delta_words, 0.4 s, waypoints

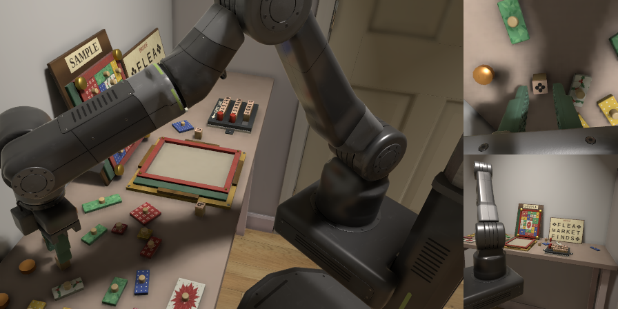R -258 528 429, 0 100 0, 75 0 -66, 27. Camera 575, 4 58 81, 100 -7 0

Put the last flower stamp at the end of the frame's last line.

R left 1 down 18 close 27
